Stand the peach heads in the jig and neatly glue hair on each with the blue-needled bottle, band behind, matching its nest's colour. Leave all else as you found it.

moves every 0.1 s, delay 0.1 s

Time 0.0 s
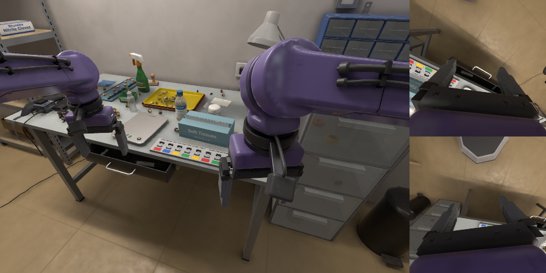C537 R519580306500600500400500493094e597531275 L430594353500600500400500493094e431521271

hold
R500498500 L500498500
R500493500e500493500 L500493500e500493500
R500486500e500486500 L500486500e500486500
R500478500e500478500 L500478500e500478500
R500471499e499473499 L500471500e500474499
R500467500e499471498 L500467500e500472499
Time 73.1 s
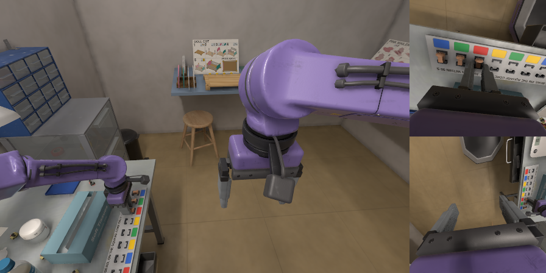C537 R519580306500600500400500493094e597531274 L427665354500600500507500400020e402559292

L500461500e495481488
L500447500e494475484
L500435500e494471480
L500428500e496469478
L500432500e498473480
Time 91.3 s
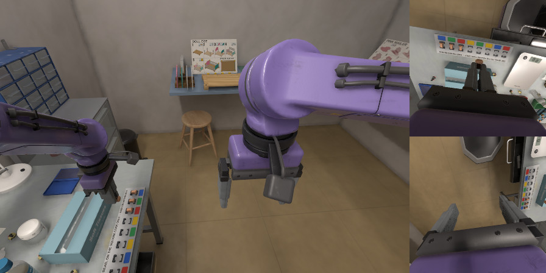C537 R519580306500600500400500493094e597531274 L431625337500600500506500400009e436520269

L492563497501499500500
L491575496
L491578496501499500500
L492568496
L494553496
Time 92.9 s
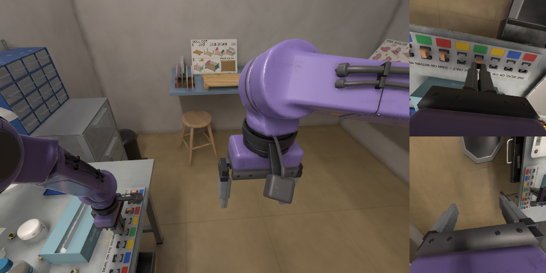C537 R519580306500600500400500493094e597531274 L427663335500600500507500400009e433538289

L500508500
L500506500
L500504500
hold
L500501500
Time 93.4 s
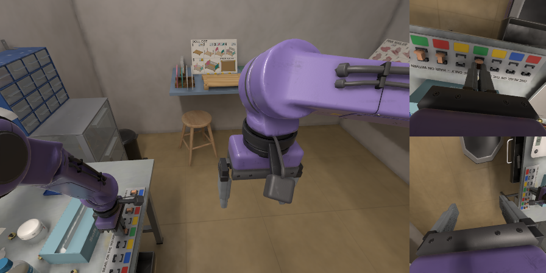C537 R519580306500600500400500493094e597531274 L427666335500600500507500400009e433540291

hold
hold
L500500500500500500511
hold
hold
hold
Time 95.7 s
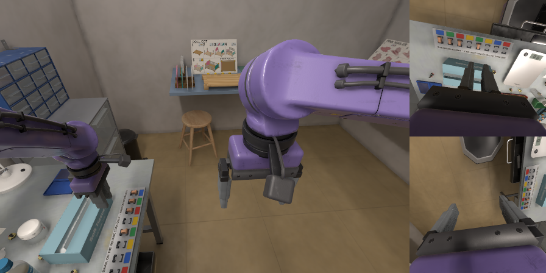C537 R519580306500600500400500493094e597531274 L427624335500600500507500400020e435519268

B502500508
B504500516
B506500526
L499501500 B508500534
B510500543
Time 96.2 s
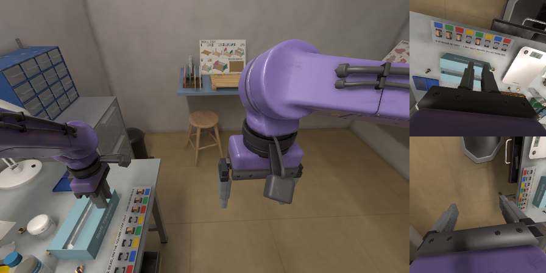C537 R519580306500600500400500493094e597531273 L427624335500600500507500400020e435519268

R499500500 B512501550
L499500500 B513501558
R498500500 L499500500500499500500 B515501564
B516501570
B518501576
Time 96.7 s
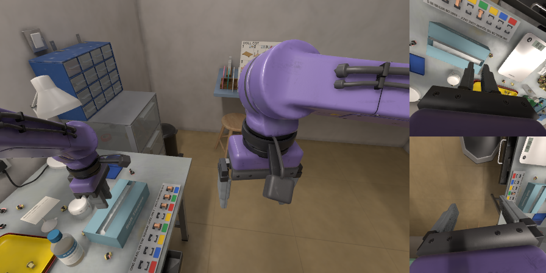C537 R519580306500600500400500493094e598531271 L427624335500600500507500400020e436519268

L499500500 B519501581
L499500499 B520502584
B520502586
L499500499 B520502588
B520502588
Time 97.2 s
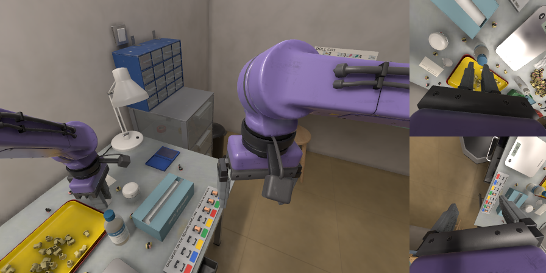C537 R518580306500600500400500493094e598530270 L426624334500600500508500400020e436519268

B520502589
B520502587
B520502585
B519502583
B518502579
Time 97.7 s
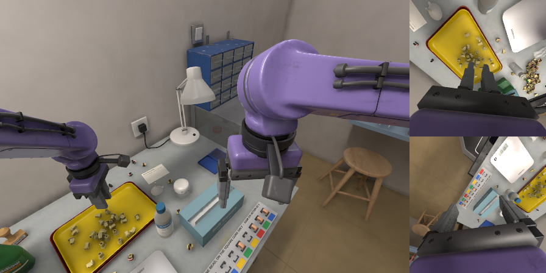C537 R519580306500600500400500493094e598530270 L426624334500600500508500400020e436519268

B517502574
B516502568
B514501562
L501500500 B513501555
B511501549
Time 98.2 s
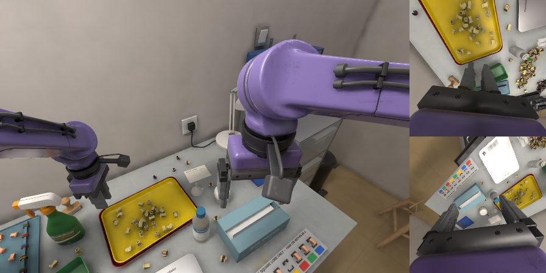C537 R519580306500600500400500493094e598530272 L426624334500600500508500400020e436519268

B509501542
R501500500 B507501533
L501499500 B505501523
B503501514
L502499501500501500500
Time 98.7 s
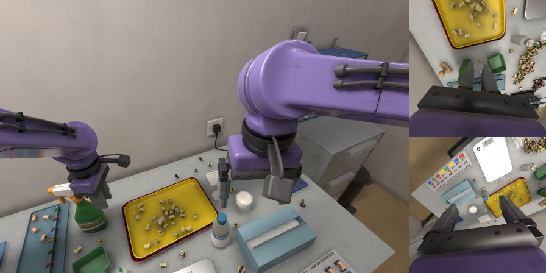C537 R519580306500600500400500493094e597530274 L427624334500600500508500400020e435519267

hold
hold
hold
R500500500
hold
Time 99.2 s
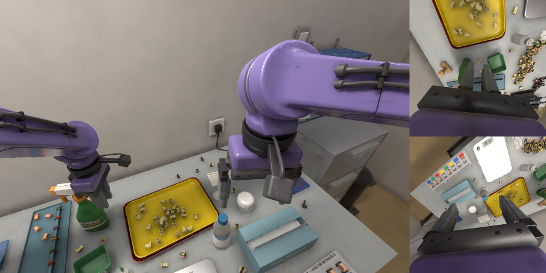C537 R519580306500600500400500493094e597531275 L427624335500600500507500400020e435519268

hold
L498488501 B500500500
L495475503
L488456508
L480447513
L463456523
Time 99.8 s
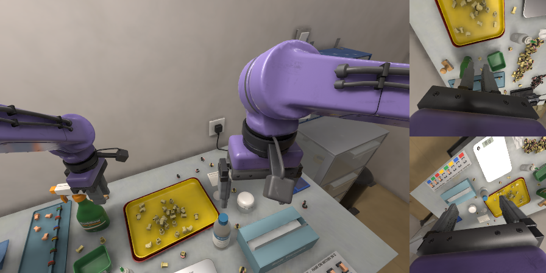C537 R519581306500600500400500493094e597531274 L426618336500600500507500400020e434518265

L445474533
L430490538
L422501538
L421514530
L424529522500501501500
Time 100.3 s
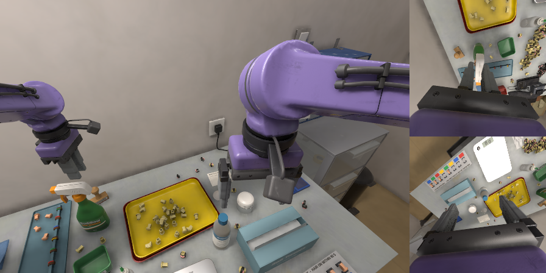C537 R519581306500600500400500493094e597531274 L406607347501600500507500400020e424522271

L428543513
L432553507
L438562502e462540519
L445569499
L451575496
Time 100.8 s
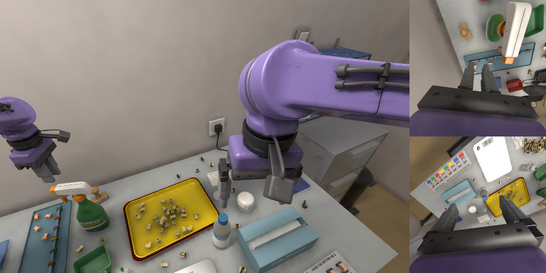C537 R519581306500600500400500493094e597531274 L378622353501600499506499400020e409537282

L455577494
L457578493
L458576493
L464566493
L471551494
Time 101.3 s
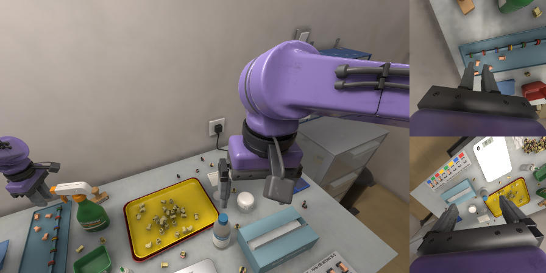C537 R519581306500600500400500493094e597531274 L360651351500600499506499400020e397557288

L483532496
hold
hold
L500501500
hold
